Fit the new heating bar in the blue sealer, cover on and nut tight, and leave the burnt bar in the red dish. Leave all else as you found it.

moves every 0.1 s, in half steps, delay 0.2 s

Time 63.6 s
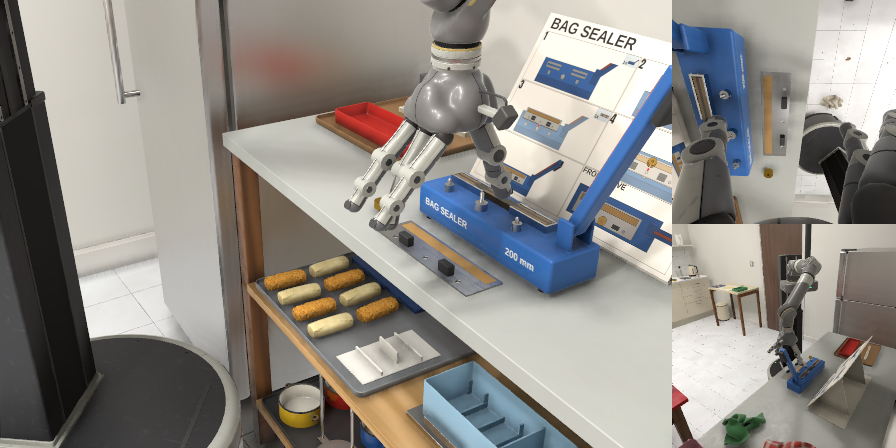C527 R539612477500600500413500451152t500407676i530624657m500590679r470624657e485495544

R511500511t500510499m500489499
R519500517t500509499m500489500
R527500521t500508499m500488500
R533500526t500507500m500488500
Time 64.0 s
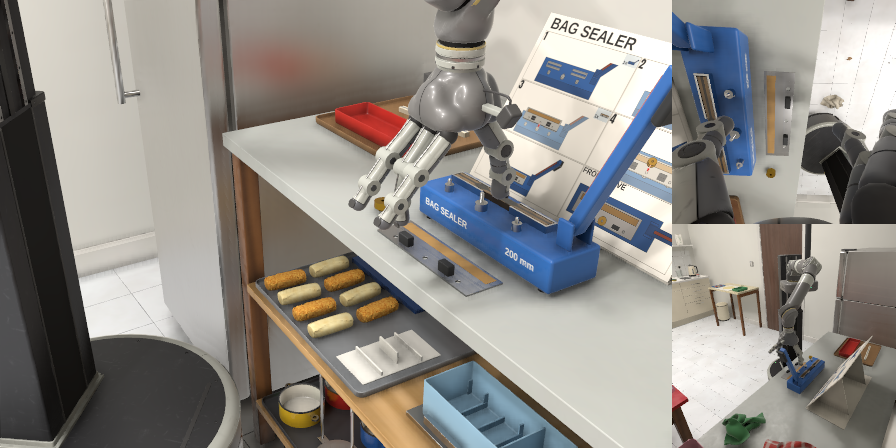C527 R542612480500600500413500451132t500420676i530624657m500576678r470624657e485496545

R535500528t500506500m500488500
R534500530t500507500m500488500
R534500530t500508500m500488500
R535500528t500508500m500488500
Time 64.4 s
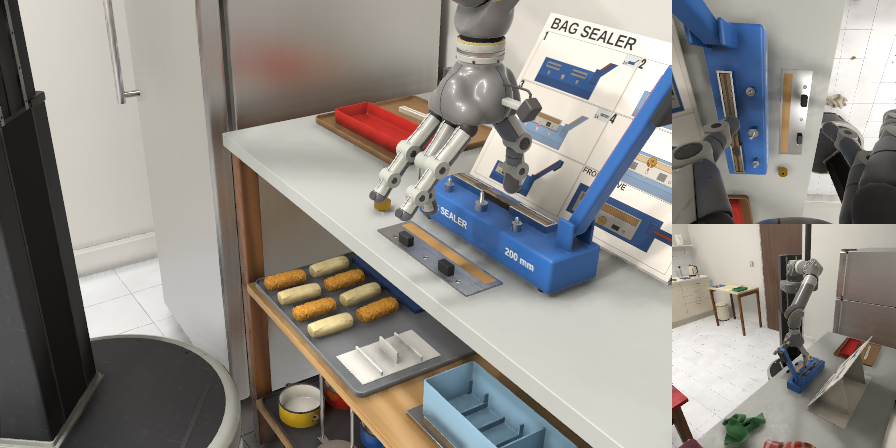C527 R550612486500600500413500451109t500429676i530624657m500561678r470624657e486499547

R535502528t500509499m500488497
R535504528t500509500m500488492
R533510528t500510500m500487486
R531516528t500510500m500488486
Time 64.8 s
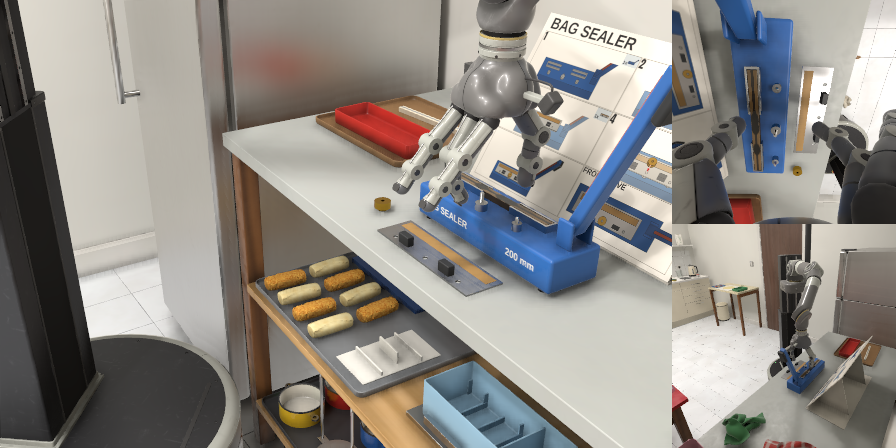C527 R557612492500600500413500451083t500438676i530624657m500544675r470624657e486504548

R527520523t500510500m500489491
R519524519t500510497m500490496
R511522513t500512490m500491498
R508516508t500512486m500494499
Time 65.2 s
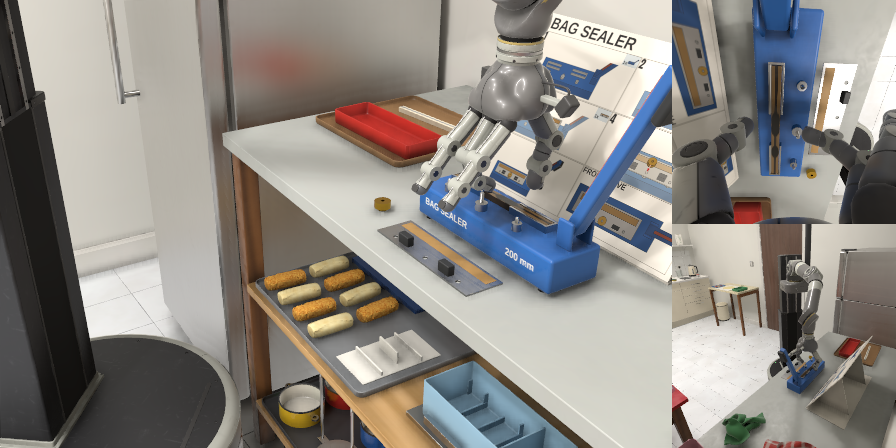C527 R563617497499600500413499451057t500449676i530624657m500530661r470624657e486511547

R504508504t500512485m500495500
R502502502t500510490m500497500
Rt500508495
Rt500506499
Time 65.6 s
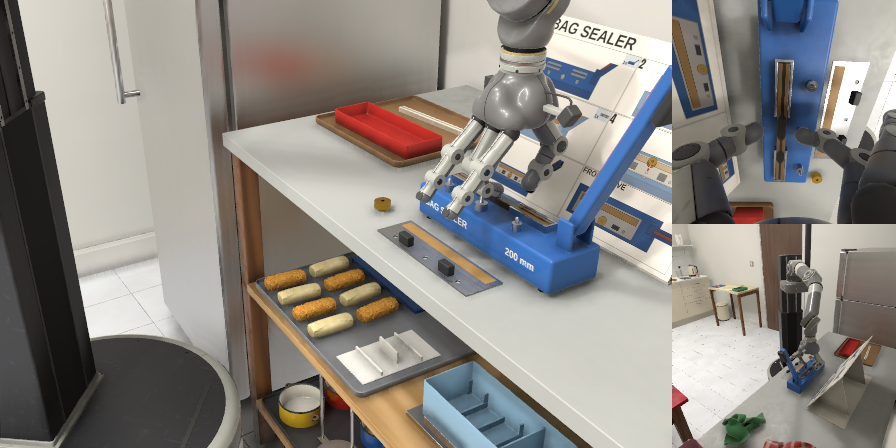C527 R564619499500600500413500451034t500465659i530624657m500523660r470624657e486514546

Rt500505501
Rt500506501
R500504500t500506499i500498502m500493497r500498502
R500510500t500501499i500500499m500497499r500501500
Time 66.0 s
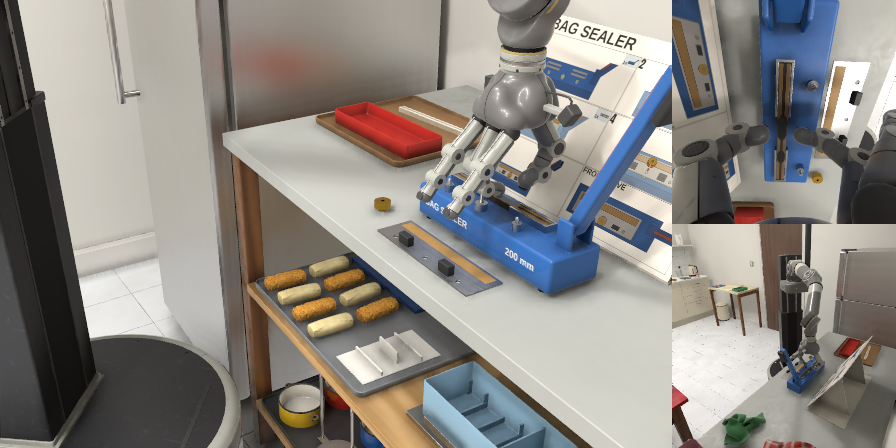C527 R564619499500600500413500451027t500472658i530624657m500522660r470624657e486513546

R500518500t500505497i500496503m500491496r500496504
R502526500t500501501i500501499m500504502r500501499
R502528500m500505502
R500520500
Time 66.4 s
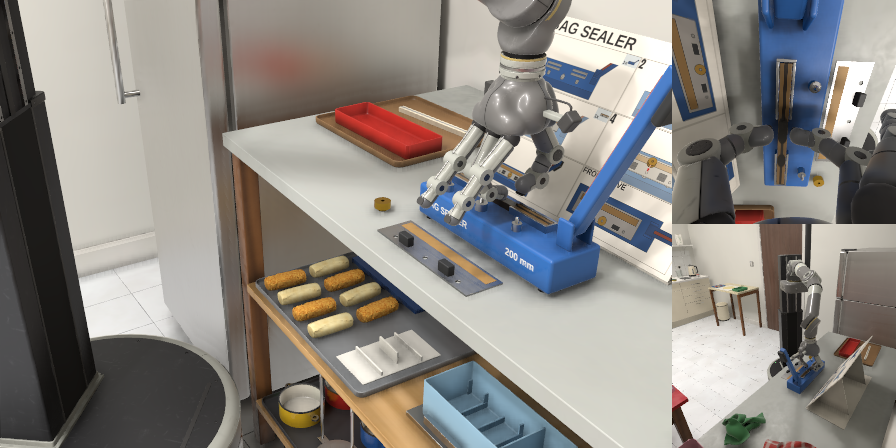C527 R565623499500600500413500451016t500476657i530622659m500516658r470622659e485517544

R500510500r500503497
hold
R500502500
hold
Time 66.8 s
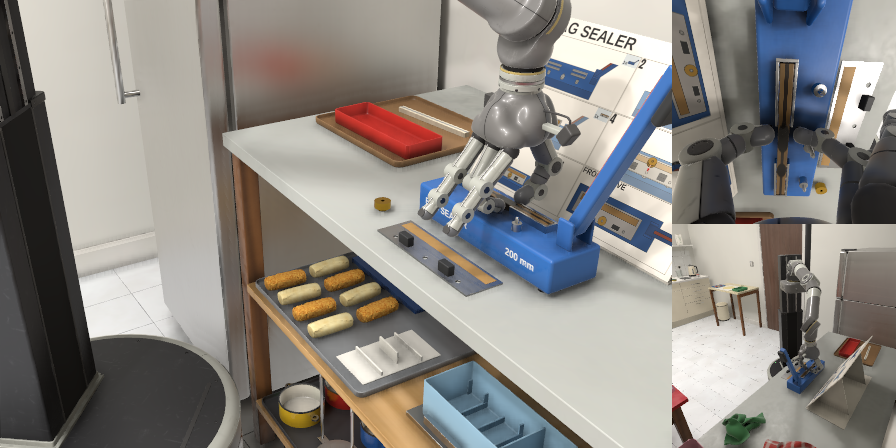C527 R565625499500600500413500451022t500476658i530624657m500522660r470622659e484520543

hold
hold
Rt500499500
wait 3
Rt500505500m500496500r500503497
R500500500
Rm500495500
Rt500503500m500496500r500503497
Rt500503500m500496500
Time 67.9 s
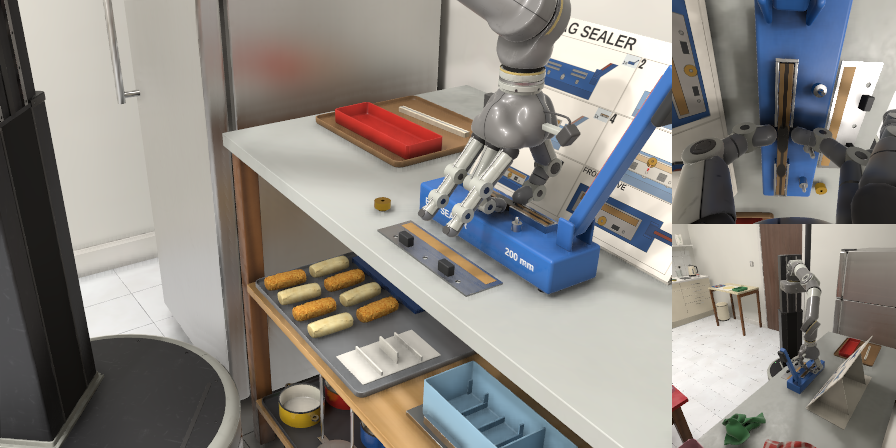C527 R565625499500600500413500451015t500480657i530624657m500518660r470622660e485520543

Rt500503500m500496500
Rt500500499m500498499
Rt500502498i500495504m500495497r500501499
Rt500504497i500493506m500491495r500497503
Rt500505497i500492506m500490495r500493505
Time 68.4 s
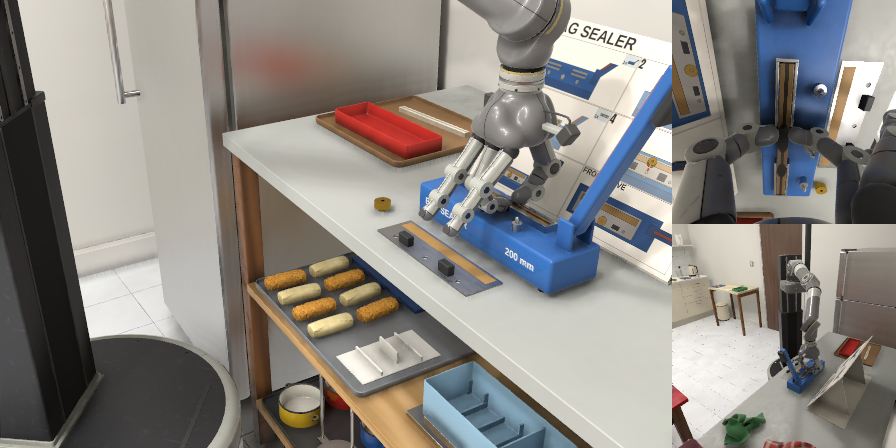C527 R565625499500600500413500451011t500481657i530623658m500515660r470621661e485520543

Rt500506497i500492506m500490495r500492506
Rt500507497i500492506r500492506
Ri500492505r500492505
Ri500492505r500494504
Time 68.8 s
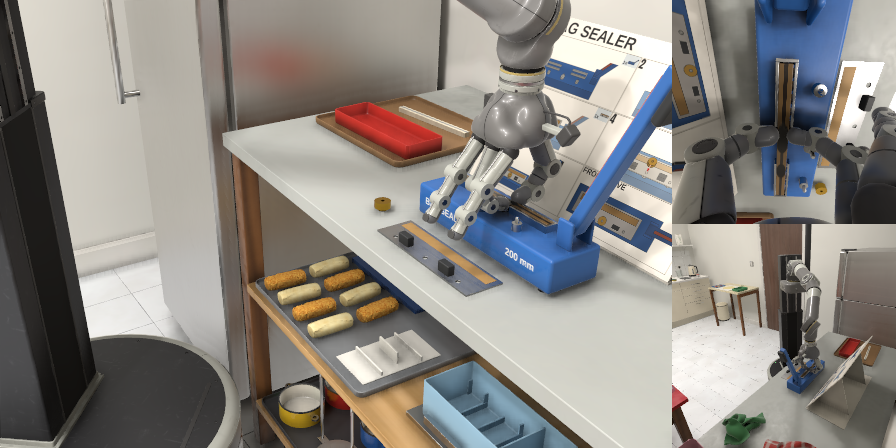C527 R565626499500600500413500451009t500482657i530613666m500514659r470612667e484520543

Ri500492505m500490495
Ri500492505r500495503
R500496500i500492505r500496502
R500490500i500492504
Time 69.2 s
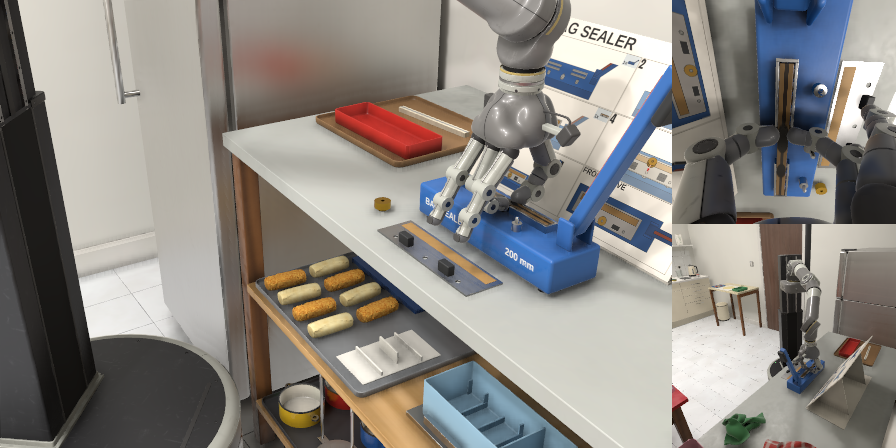C527 R565626499500600500413500451008t500482657i530604672m500514659r470606672e484520543

R500486500r500498501
R498482500r500497502
R498474502
R500456502
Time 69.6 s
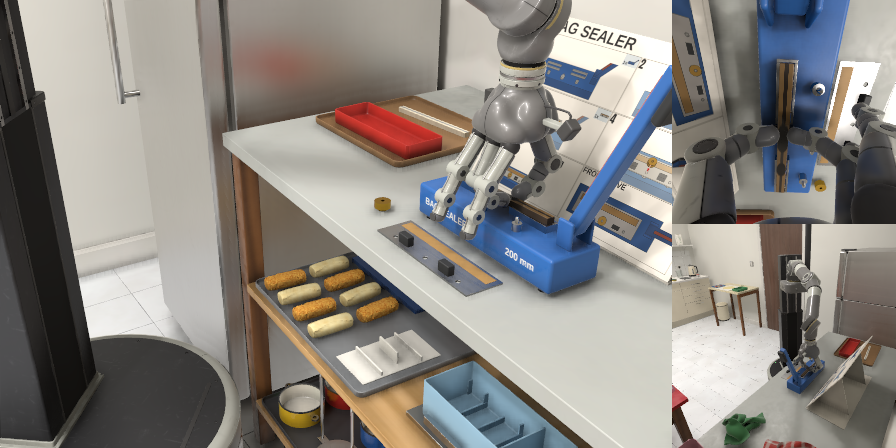C527 R565623499500600500413500451008t500482657i530596676m500514659r470602674e485517545

R498444508i500499500r500500499
R484448535
R469464564500498502500r500500499
R459482590r500496502
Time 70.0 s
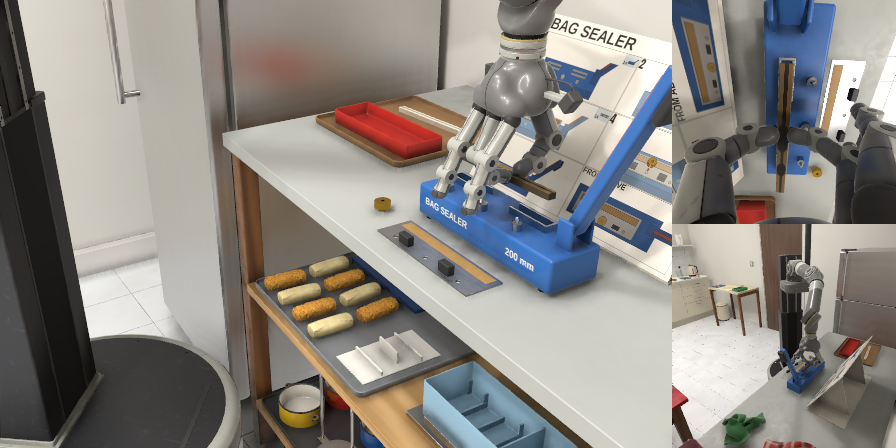C527 R563612502501600500413501451008t500482657i530595676m500514659r470599674e487505552

R455496602
R452500604500498502500
R452500604
R452502604
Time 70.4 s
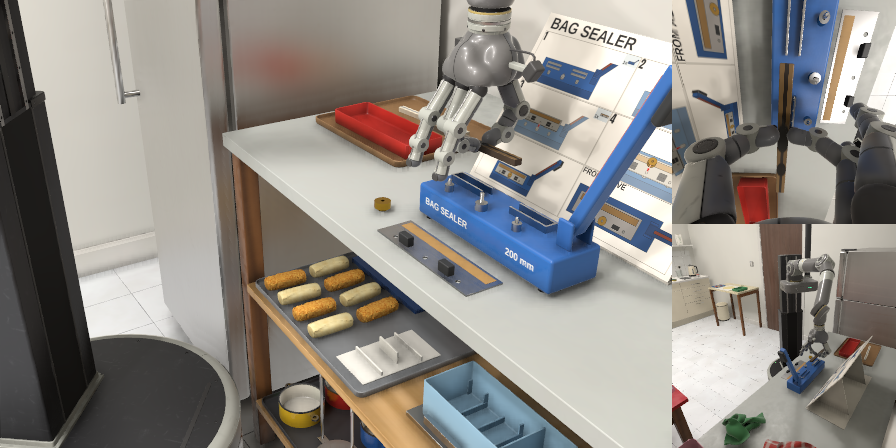C527 R553610523501600500414501449008t500482657i530595676m500514659r470596676e485490573

R454504606
R458504606500498502500
R462504606
R466504608
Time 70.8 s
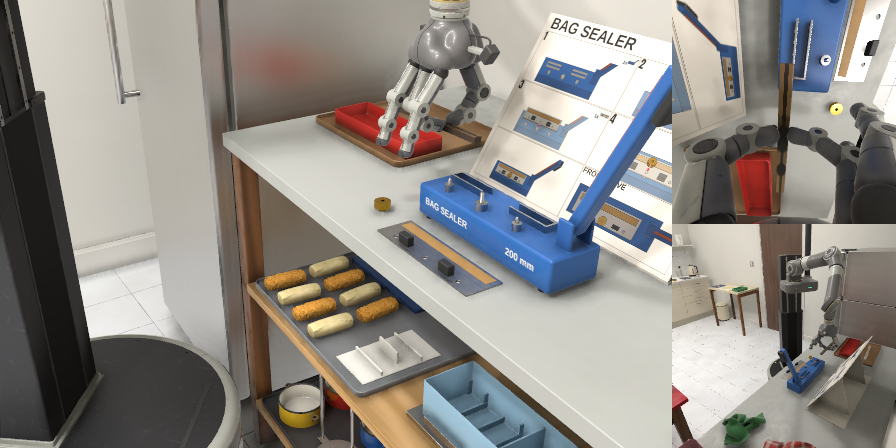C527 R543611547501600500414501449008t500482657i530595676m500514659r470596676e479481591

R468504610500498502500
R470506609
R474508609
R474508609500498500500
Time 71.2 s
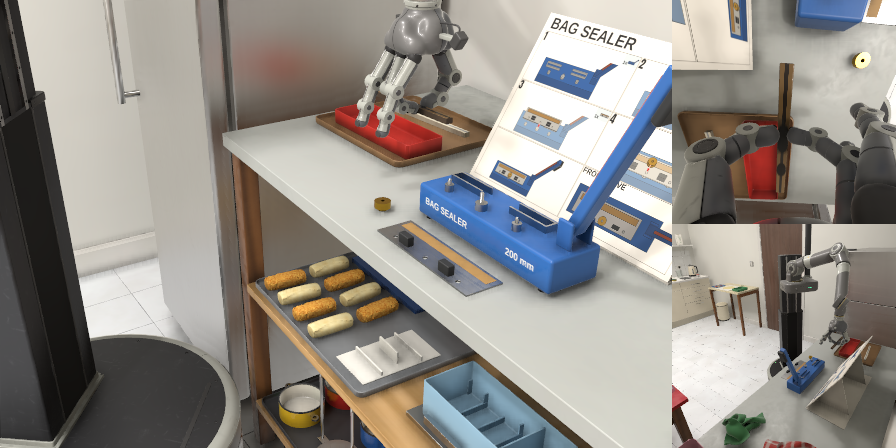C527 R536612571500600500415500448008t500482657i530595676m500514659r470596676e471478607

R474512609
R475524597
R480534581
R487530555
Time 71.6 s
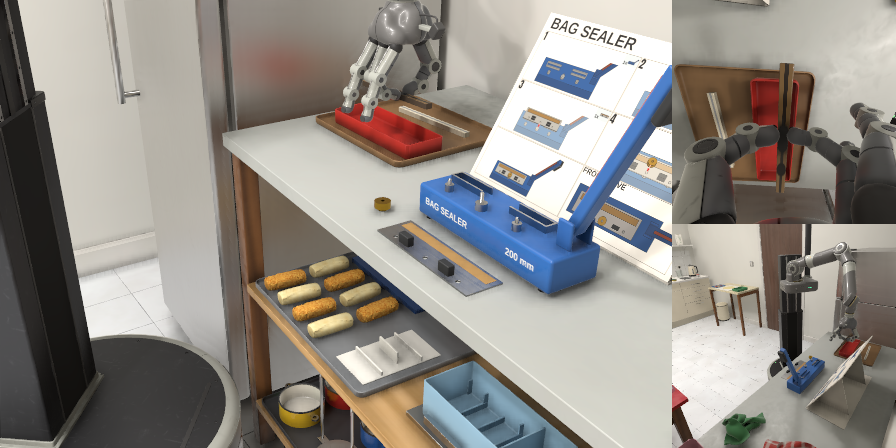C527 R530615595500600500415500447008t500482657i530595676m500514659r470596676e463479620

R492522530
R497512512
hold
hold
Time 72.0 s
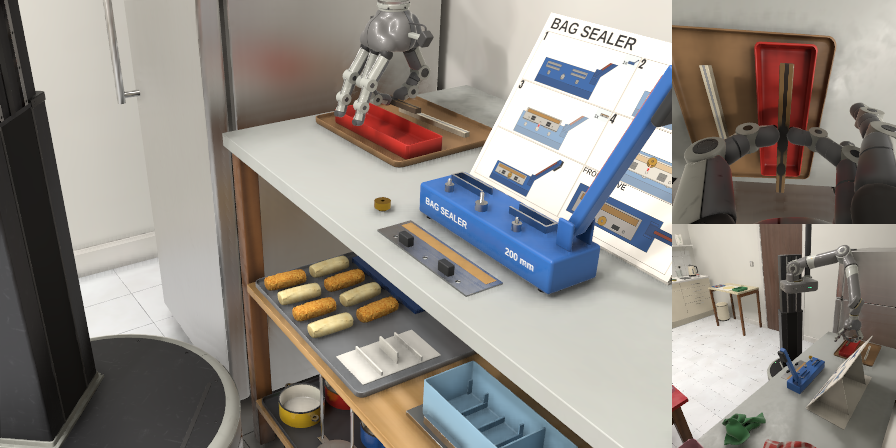C527 R529621603500600500415500447008t500482657i530595676m500514659r470596676e461483624

hold
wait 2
Re509490486
Re516476471
Re518470463
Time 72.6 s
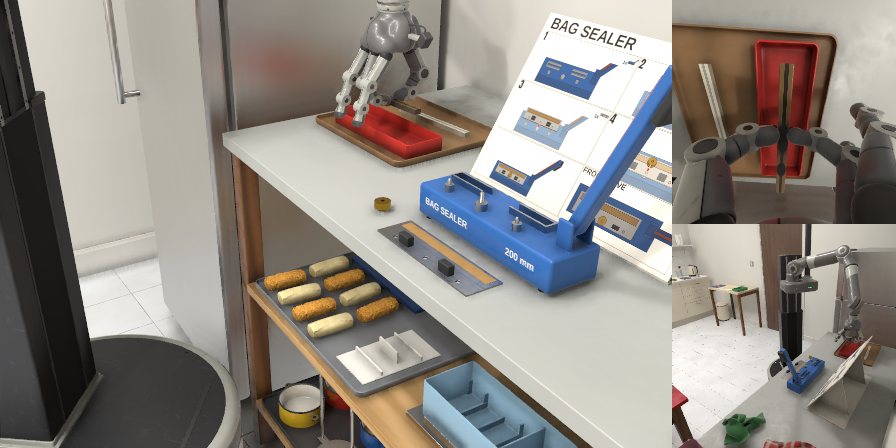C527 R528621603500600500415500447008t500482657i530595676m500514659r470596676e461482623

Re520476461
Re518478463
hold
Re507494488
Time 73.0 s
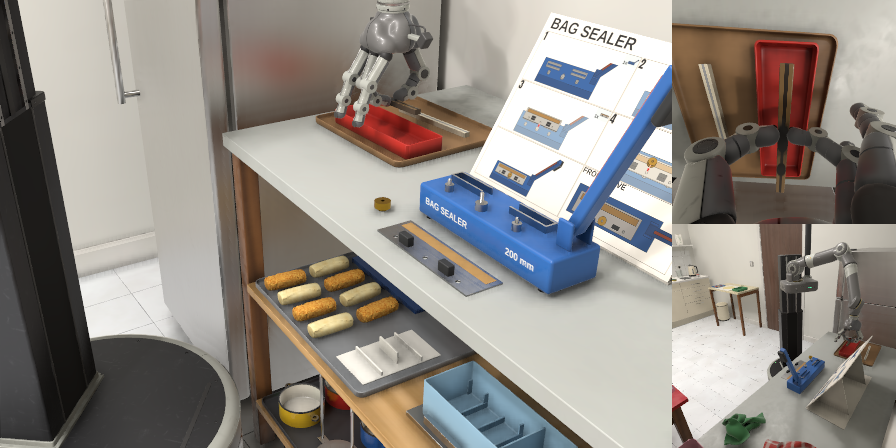C527 R528621603500600500415500447008t500482657i530595676m500514659r470596676e466476615

hold
hold
hold
hold
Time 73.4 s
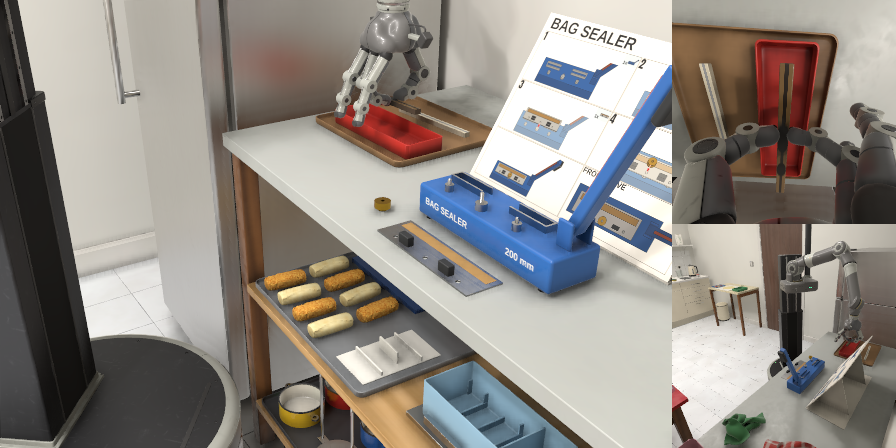C527 R529621603500600500415500447008t500482657i530595676m500514659r470596676e466475613

R498506500494500498500
R498514500488500493500
R500524500486498491500
R500534500488498491500
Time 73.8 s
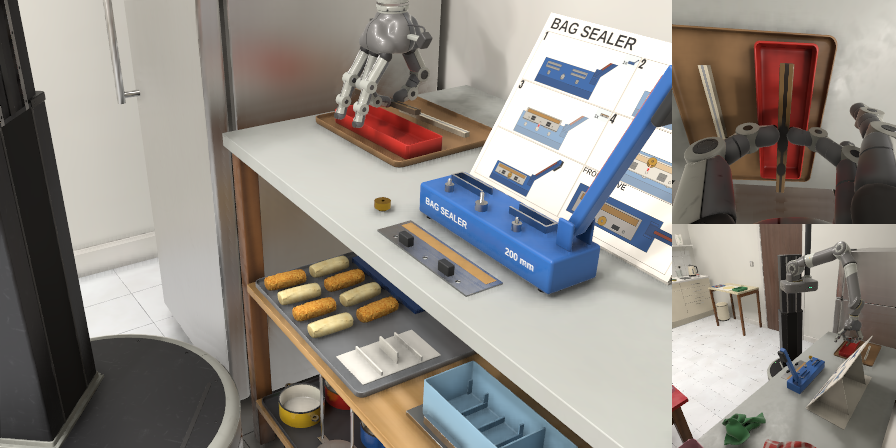C527 R528622603502600496415500447008t500482657i530595676m500514659r470596676e465477617

R500536500492500494500
R500530500
R500520500
R500514500
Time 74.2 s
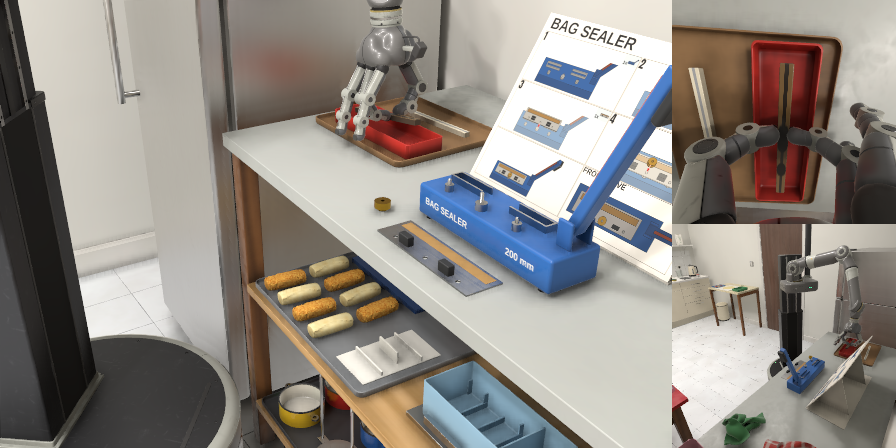C527 R529630603506599490416500446008t500482657i530595676m500514659r470596676e463484621

R500506500
hold
hold
Rt500505498m500492497r500499500
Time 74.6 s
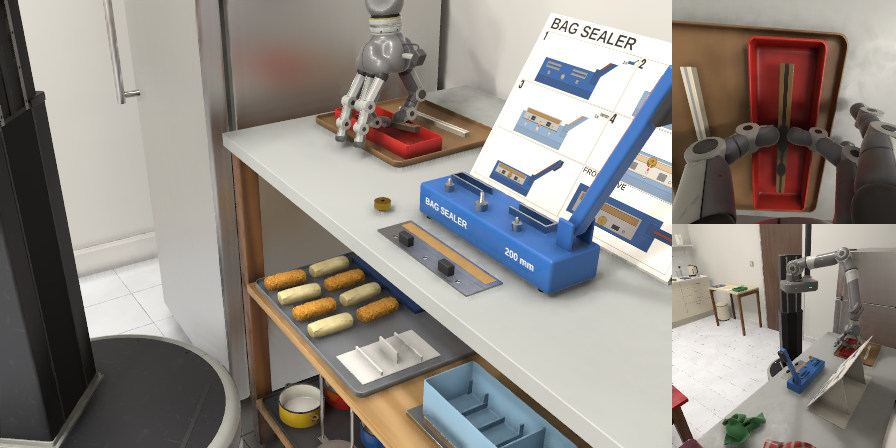C527 R529632603507599490416500446008t500482657i530595676m500514659r470596676e464485621

Rt500502499m500497499
Rt500499500m500501500r500501500
Rt500498500m500502500r500501500
Rt500496499m500503499
Rt500495499m500504499
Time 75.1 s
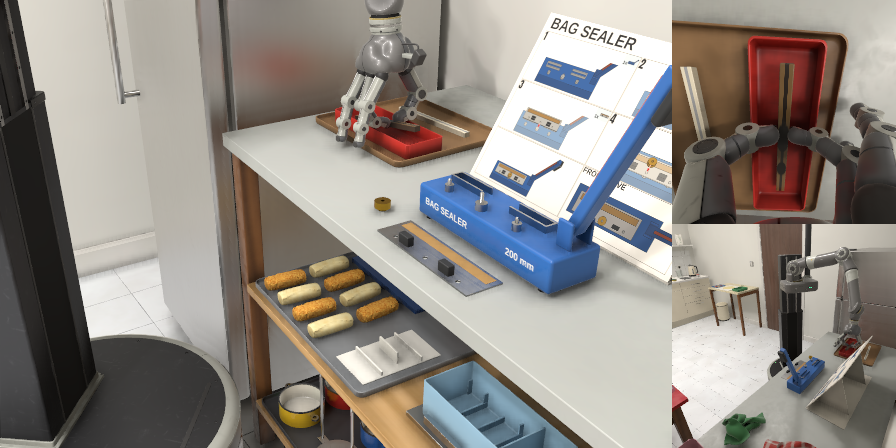C527 R529632603507599490416500446011t500481657i530595676m500515660r470596676e464485621

Rt500496500i500514493m500505500r500514492
Rt500498501i500517491r500517490
Ri500517490m500502501r500516490
Ri500516489r500516489
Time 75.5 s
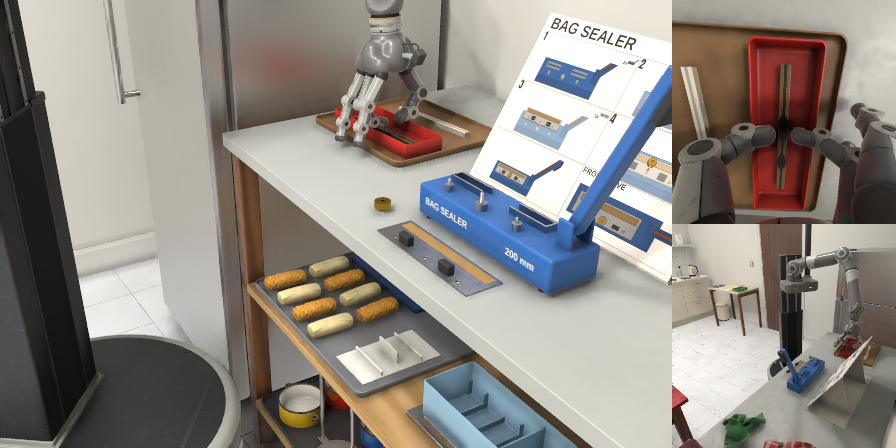C527 R529631603507599490416500446020t500477657i530602673m500520659r470603673e464485621

Ri500513490r500513490
Ri500509493
R500498500r500503497
R500484500i500502498r500504496
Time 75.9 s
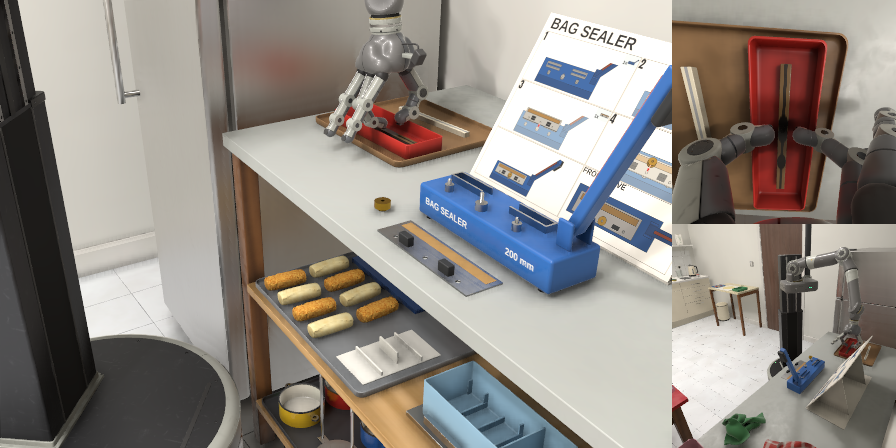C527 R529631603507599490416500446022t500476658i530621660m500521660r470622660e464485621

R500468500500496500500
R502446504500482500500i500501499
R507432510500464500500i500504496r500505496
R515452519502432502500i500504496
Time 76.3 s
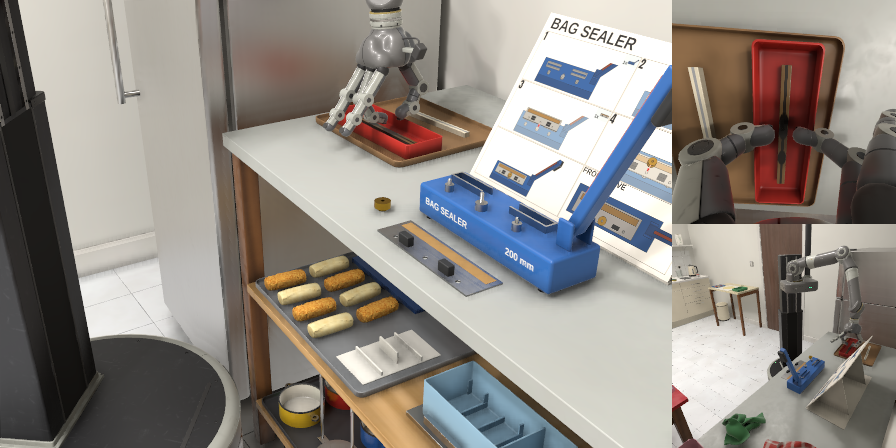C527 R529627603507599490417500444022t500476658i530622660m500521660r470621660e462479621

R519484525502404506500r500503497
R527500527502394508500
R526500529502392508500i500503497
R524498531502392506500i500503497
